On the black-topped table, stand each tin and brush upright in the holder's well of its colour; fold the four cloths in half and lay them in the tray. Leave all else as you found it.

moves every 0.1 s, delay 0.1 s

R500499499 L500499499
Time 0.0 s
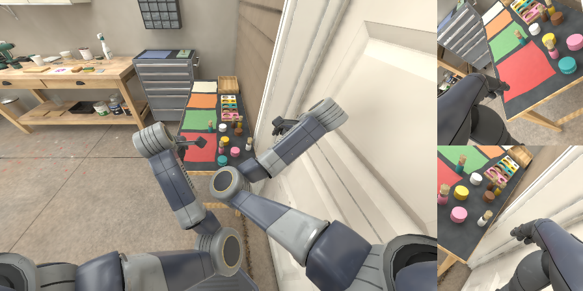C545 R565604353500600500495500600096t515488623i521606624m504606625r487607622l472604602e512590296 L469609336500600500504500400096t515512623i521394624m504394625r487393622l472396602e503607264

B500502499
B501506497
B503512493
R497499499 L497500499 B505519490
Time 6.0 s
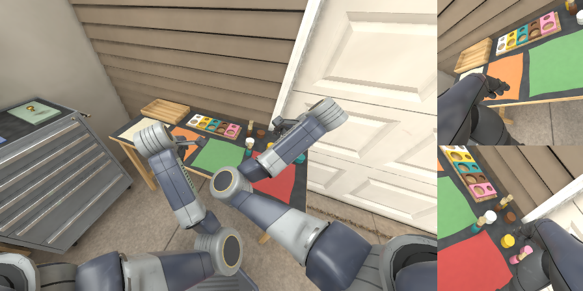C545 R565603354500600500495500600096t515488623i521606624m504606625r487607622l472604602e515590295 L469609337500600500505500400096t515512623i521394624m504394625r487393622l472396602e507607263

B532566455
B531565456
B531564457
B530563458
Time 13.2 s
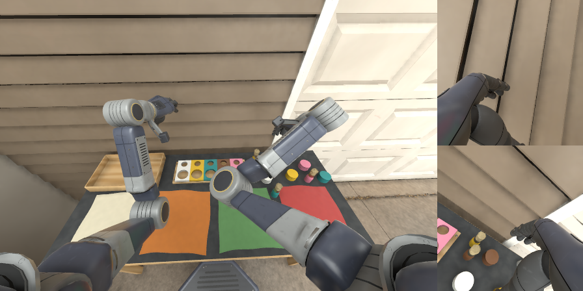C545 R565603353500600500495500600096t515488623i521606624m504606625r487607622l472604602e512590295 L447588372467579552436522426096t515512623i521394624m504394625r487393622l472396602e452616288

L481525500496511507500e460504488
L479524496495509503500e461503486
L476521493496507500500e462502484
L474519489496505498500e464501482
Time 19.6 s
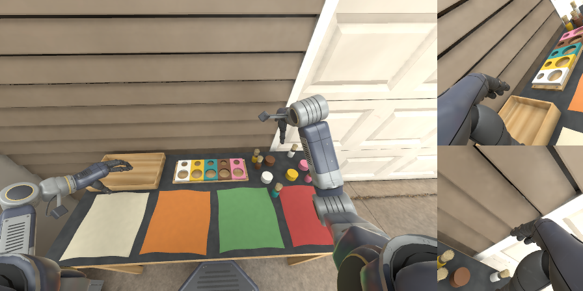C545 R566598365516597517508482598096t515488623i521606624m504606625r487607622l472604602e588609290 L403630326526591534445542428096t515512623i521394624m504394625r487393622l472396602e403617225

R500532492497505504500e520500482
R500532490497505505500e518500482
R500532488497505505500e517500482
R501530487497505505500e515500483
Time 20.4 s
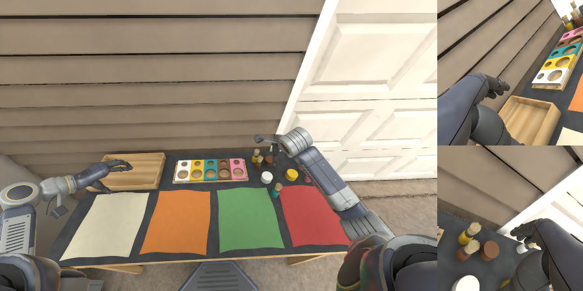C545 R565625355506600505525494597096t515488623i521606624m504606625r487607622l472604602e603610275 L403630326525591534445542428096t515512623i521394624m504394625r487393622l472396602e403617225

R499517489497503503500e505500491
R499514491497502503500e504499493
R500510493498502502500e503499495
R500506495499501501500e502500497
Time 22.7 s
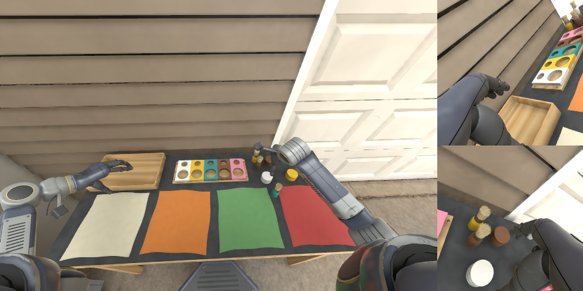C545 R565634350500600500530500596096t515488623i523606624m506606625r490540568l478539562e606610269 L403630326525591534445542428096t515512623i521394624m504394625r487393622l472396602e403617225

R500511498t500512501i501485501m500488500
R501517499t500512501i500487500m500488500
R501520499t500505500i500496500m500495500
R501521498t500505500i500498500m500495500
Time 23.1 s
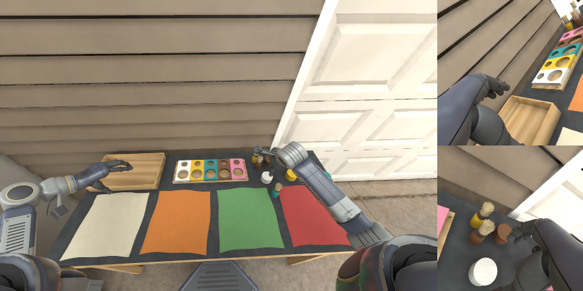C545 R565639350500600500530500596078t515500624i524590625m506594625r490540566l479539560e605612267 L403630326525591534445542428096t515512623i521394624m504394625r487393622l472396602e403617225

R500521498500500501500i500498500m500499500e497507491
R500521499t500511501i500493500m500495500r500500498l500500499e498506492
R501522499t500503500i500499500m500499500r501500500l500499500e496506493
R501520498t500499500i500502500m500498500l500500501
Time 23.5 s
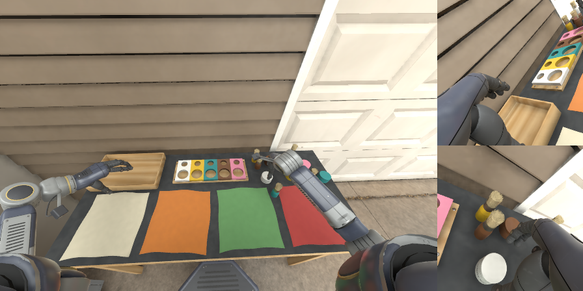C545 R565649350500600500530500596067t515507625i524586625m506591625r490540565l479539559e603615263 L403630326525591534445542428096t515512623i521394624m504394625r487393622l472396602e403617225

R500516498r500500501l500500501
R500510499t500498500
R500504499
hold
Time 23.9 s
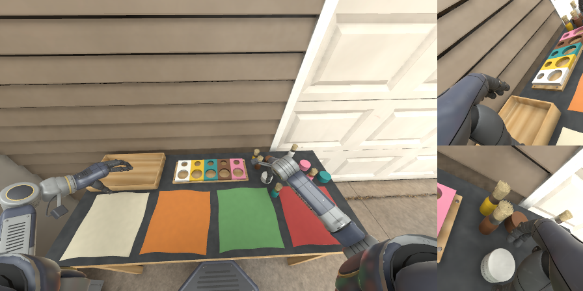C545 R565655350500600500530501596071t515504625i524590625m506590625r490540566l479539560e602617260 L403630326525591534445542428096t515512623i521394624m504394625r487393622l472396602e403617225

hold
R500505499
R500510499
R500510499
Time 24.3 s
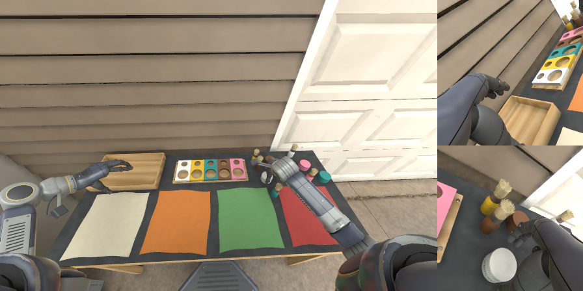C545 R564657350500600500530500596070t515504625i524590625m506590625r490540566l478539560e601618260 L403630326525591534445542428096t515512623i521394624m504394625r487393622l472396602e403617225

R500508499
R500505499
hold
hold
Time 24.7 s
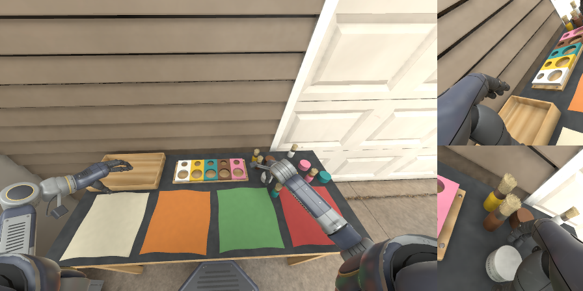C545 R564660350500600500530500596070t515504625i524590625m506590625r490540566l478539560e600619259 L403630326525591534445542428096t515512623i521394624m504394625r487393622l472396602e403617225

R501499499
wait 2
Rt500504500i500495500m500495500
hold
Rt500504500i500495500m500495500
Rt500504500i500495500m500495500
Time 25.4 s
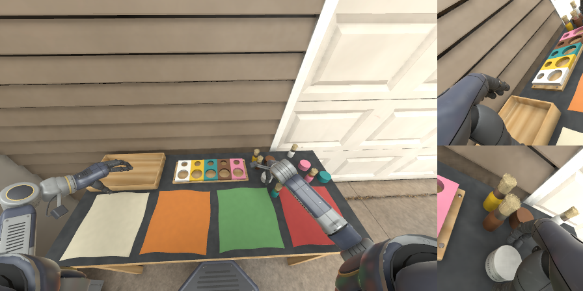C545 R564660350500600500530500596064t515507625i524586625m506586625r490540566l478539560e600619259 L403630326525591534445542428096t515512623i521394624m504394625r487393622l472396602e403617225

Rt500504500i500495500m500495500
Rt500504500i500495500m500495500
Rt500504500i500495500m500495500
Rt500504500i500495500m500495500
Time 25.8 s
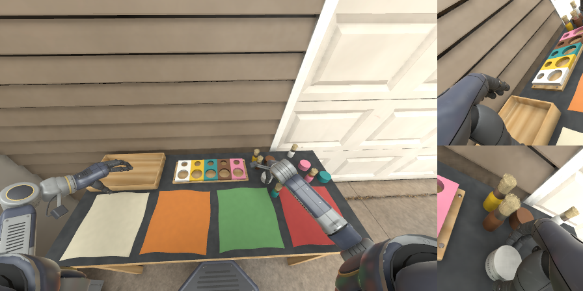C545 R564660350500600500530500596054t515511625i524580625m506580625r490540566l478539560e600619259 L403630326525591534445542428096t515512623i521394624m504394625r487393622l472396602e403617225

Rt500504500i500495500m500495500
Rt500503500i500499500m500499500
Rt500510499i499497500m500496499r500500498l500500498
Rt501517498i499494499m500494498r500500497l501500497
Rt501518498i499492499m500492498
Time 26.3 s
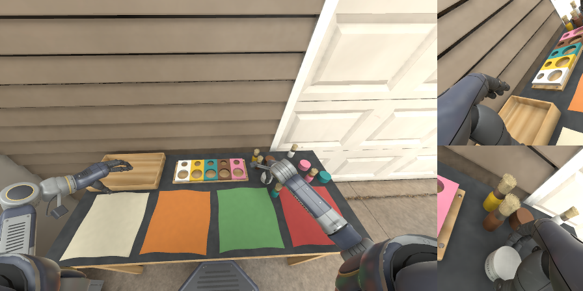C545 R564660350500600500530500596049t515514625i524577626m506577626r490540565l478539559e600619259 L403630326525591534445542428096t515512623i521394624m504394625r487393622l472396602e403617225

Rt501519497i499490499m500490498r500500497l501501497
Rr500500497
Rl501500498
Rr500500497l500500498
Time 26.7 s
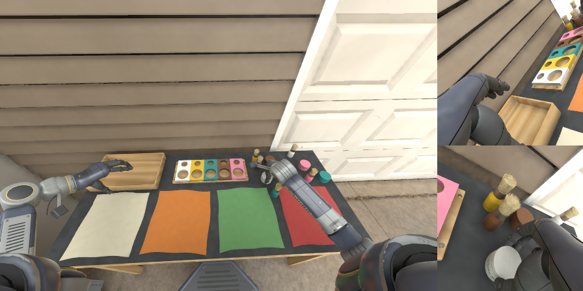C545 R564660350500600500530500596047t515514625i523576626m506577626r490540561l479540555e600619259 L403630326525591534445542428096t515512623i521394624m504394625r487393622l472396602e403617225

R500496498
R500488498r500501497l500500498
R498479497501501499500e505494507
R494473496m500490497r500501498l500501498
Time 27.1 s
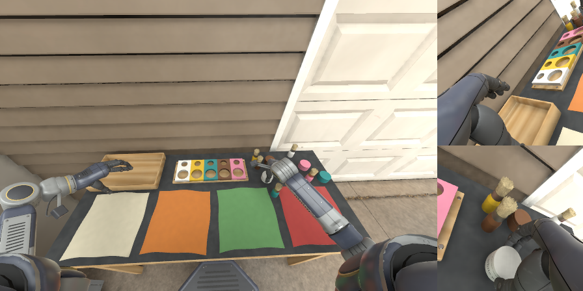C545 R564656349500600500530500595047t515515625i523576626m506577626r490541558l479540553e601619259 L403630326525591534445542428096t515512623i521394624m504394625r487393622l472396602e403617225

R484475495500498500500
R469482495500494500500
R459490495500492500500r499501499l500501499e492497522
R455494496500492500500e489498525
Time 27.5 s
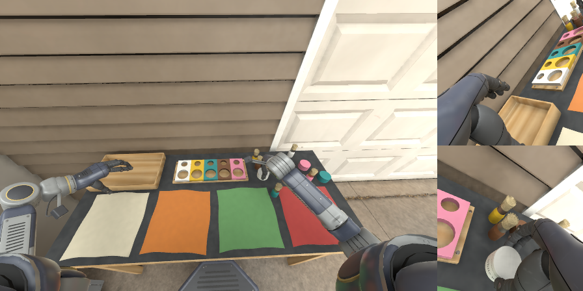C545 R554647348500600501525499597047t515514625i523576626m506577625r490541557l478541552e601617265 L403630326525591534445542428096t515512623i521394624m504394625r487393622l472396602e403617225

R454496497500492500500e485498526
R454498499500493500500e483498527
R455499501500493500500e481497527
R455500502500492500500e479496527
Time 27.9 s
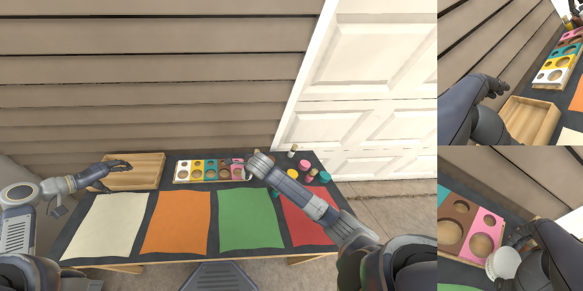C545 R534646347501600500514500599047t515514625i523576626m506577625r490542556l478542551e595615276 L403630326525591534445542428096t515512623i521394624m504394625r487393622l472396602e403617225

R455500503500492501500e477494527
R455500504500493501500e476494526
R455500504500493501500e474493525
R455499504501492500500e473492523
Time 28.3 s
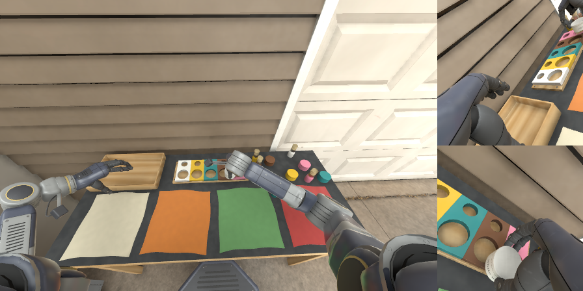C545 R514646348501600500502500600047t515514625i523576626m506577625r490542556l478542551e585613288 L403630326525591534445542428096t515512623i521394624m504394625r487393622l472396602e403617225

R455499503501492500500e471491521
R455499503500493501500e470490520
R455500503500493501500e469489518
R456500504500492500500e468489516
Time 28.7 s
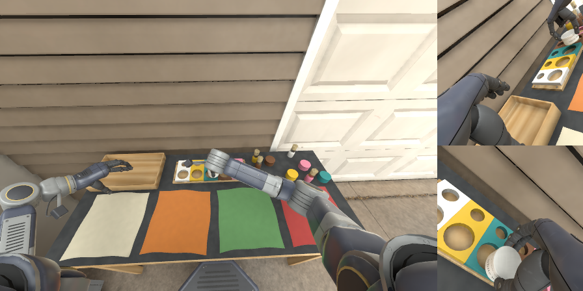C545 R494647350501600500491500600047t515514625i523576626m506577625r490542556l478542551e572609297 L403630326525591534445542428096t515512623i521394624m504394625r487393622l472396602e403617225

R455499504501492501500e467489514
R455499503501492501500e466488512
R457499503500493501500e465487509
R458499503500493501500e465487507
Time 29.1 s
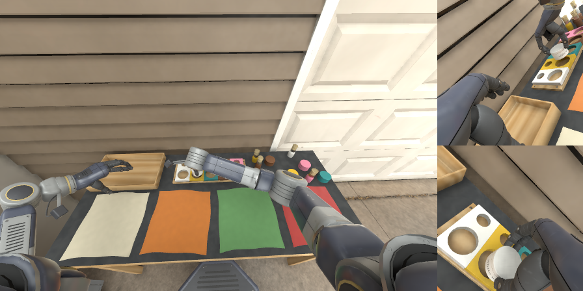C545 R474647352501600500479500598047t515514625i523576626m506577625r490542556l478542551e557604303 L403630326525591534445542428096t515512623i521394624m504394625r487393622l472396602e403617225

R462501503501493500500
R470503502501495500500
R481506501501497501500
R492509501500498501500
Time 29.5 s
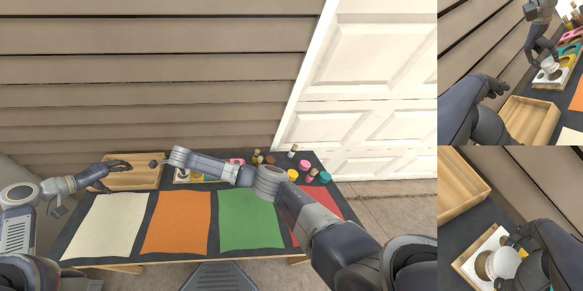C545 R458648353501600500471500596047t515514625i523576626m506577625r490542556l478542551e543599305 L403630326526591534445542428096t515512623i521394624m504394625r487393622l472396602e404617225

R499509500
hold
hold
R501499499
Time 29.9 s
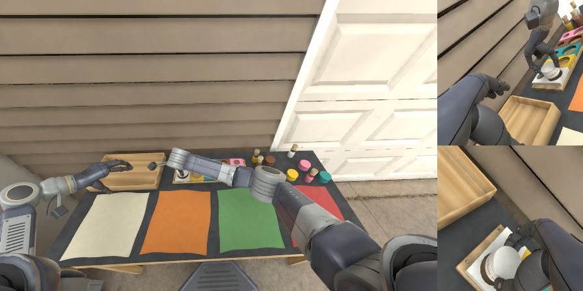C545 R457651354500600500470500595047t515514625i523576626m506577625r490542556l478542551e541600304 L403630326525591534445542428096t515512623i521394624m504394625r487393622l472396602e404617225

hold
R501500498
R501502496501500500500
R501503496
R501503497
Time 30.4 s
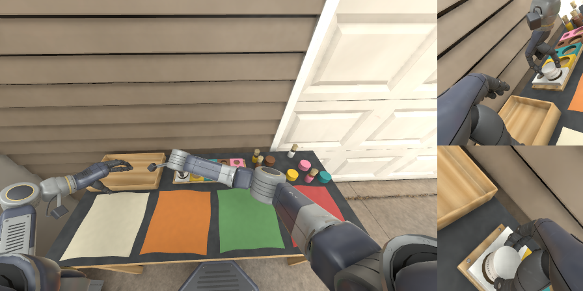C545 R457652353501600501470500595047t515514625i523576626m506577625r490542556l478542551e541600304 L403630326526591534445542428096t515512623i521394624m504394625r487393622l472396602e404617225

R501503499500500501500
R501504499
R501503499
R501503499
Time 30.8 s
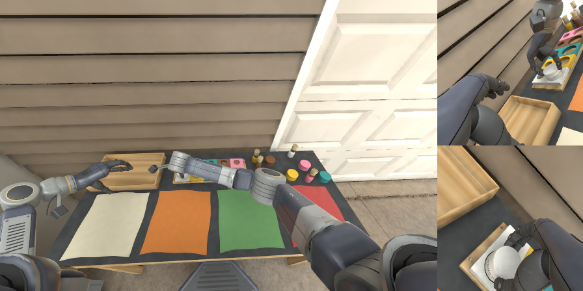C545 R457654353500600500470499595047t515514625i523576626m506577625r490542556l478542551e541601304 L403630326526591534445542428096t515512623i521394624m504394625r487393622l472396602e404617225

R501503499
R501503499
R501503499
R501504499
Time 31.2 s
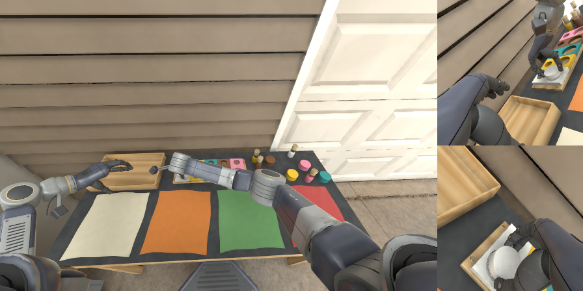C545 R457656353500600501470499595047t515514625i523576626m506577625r490542556l478542551e541602303 L403630326526591534445542428096t515512623i521394624m504394625r487393622l472396602e404617225

R501503499
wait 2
R501502499t500511499i500494499m500495499r500501500
Rt500502500i500499500m500499500r500501500
Rt500499500i500501500m500501500r500499500
Rt500498500i500503500m500503500r500499500
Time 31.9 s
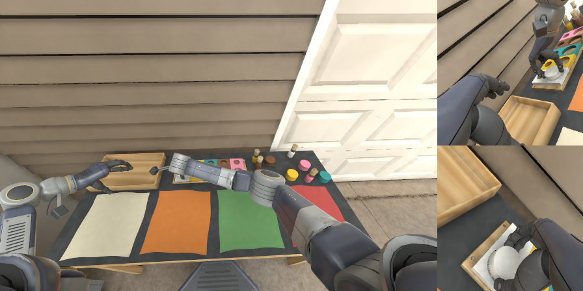C545 R457657353500600501470499595048t515513625i524576626m506577625r490543556l478542551e541602303 L403630326526591534445542428096t515512623i521394624m504394625r487393622l472396602e404617225

Rt500497500i500504500m500504500
Rt500494500i500508500m500506500r500500501l500499501
Rt500493500i500510500m500509500r500498503
Rr500499506l501498505
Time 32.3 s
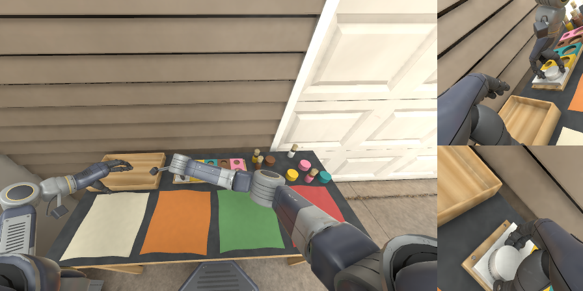C545 R457657353500600500470499595057t515510625i524581626m506582626r490542556l478541551e541602303 L403630326526591534445542428096t515512623i521394624m504394625r487393622l472396602e404617225

Rt500498500l501499503
Rr500500503l501498504
Rr500500502l501499503
Rr500500502
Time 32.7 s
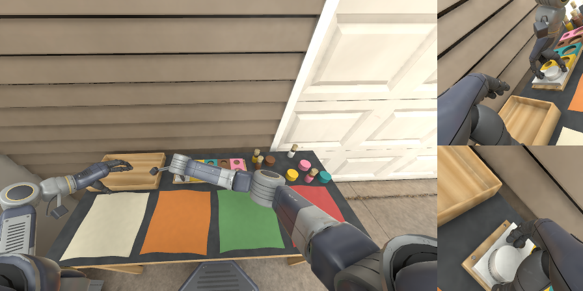C545 R457657353500600501470499595069t515505625i524589626m506589626r490540562l478539555e541602303 L403630326525591534445542428096t515512623i521394624m504394625r487393622l472396602e404617225

Rr500500502
Rr500500502l500500502
Rr500500502
R501496499t500499500m500501500
R501488499l500501501
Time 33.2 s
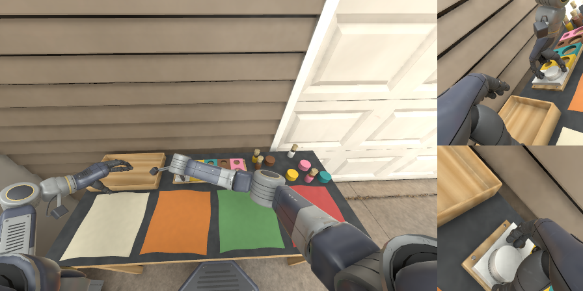C545 R457657353500600501470499595069t515505625i524589626m506589626r490540566l479538559e541602303 L403630326526591534445542428096t515512623i521394624m504394625r487393622l472396602e404617225

R501479499e501490507
R502470499
R507464499
R519464499
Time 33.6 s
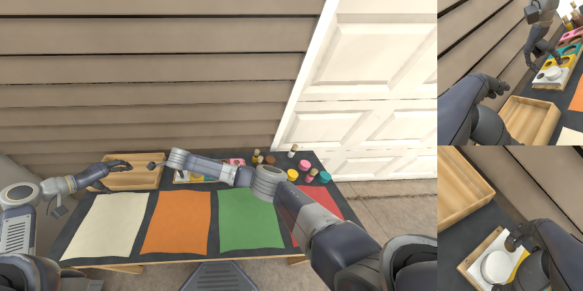C545 R457647353500600501470499595070t515504625i524589626m506589625r490540566l479539560e542599305 L403630326526591534445542428096t515512623i521394624m504394625r487393622l472396602e404617225

R532470499
R543482500500501500500e535503502
R550493500500502499500e540507497
R552498499499502499500e541511492
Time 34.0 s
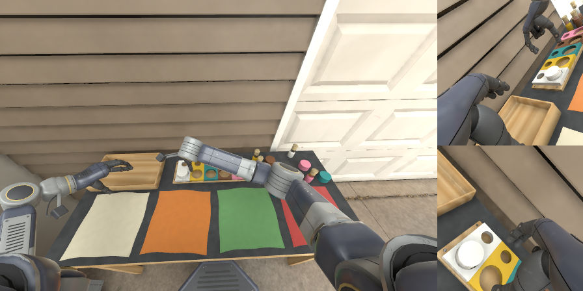C545 R472636353500600501471499596070t515504625i524589626m506589625r490540566l479539560e553599307 L403630326526591534445542428096t515512623i521394624m504394625r487393622l472396602e404617225

R552499499e541511488
R551500499500501500500e540510485
R551500499500502500500e539509482
R552500499e537509480
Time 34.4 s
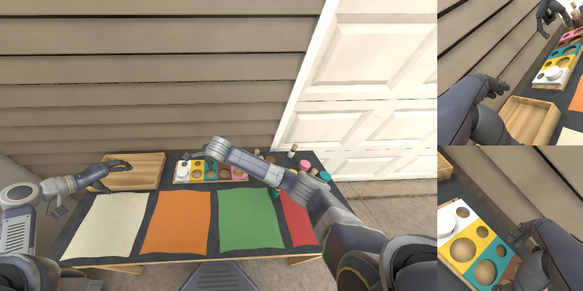C545 R494636353500600501473499596070t515504625i524589626m506589625r490540566l479539560e572604302 L403630326526591534445542428096t515512623i521394624m504394625r487393622l472396602e403617225

R552500499e535508478
R551500499499501499500e533506476
R551499499e530505475
R551499499500502500500e529504473
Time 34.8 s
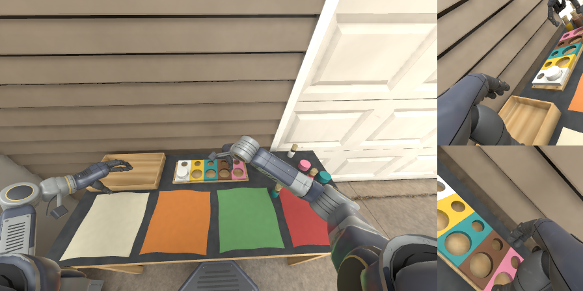C545 R519636353500600500474500597070t515504625i524589626m506589625r490540566l479539560e591608289 L403630326526591534445542428096t515512623i521394624m504394625r487393622l472396602e403617225

R551499499e527503473
R551499499e524502473
R552500499499501500500e522501473
R551500499499502500500e519499473
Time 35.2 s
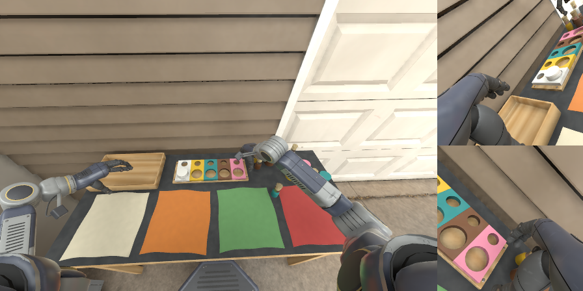C545 R538636353500600501476499597070t515504625i524589626m506589625r490540566l479539560e600609279 L403630326526591534445542428096t515512623i521394624m504394625r487393622l472396602e403617225

R551499500e517498474
R551500499500501499500e516498475
R551499499e514497477
R551499499500502500500e512496479
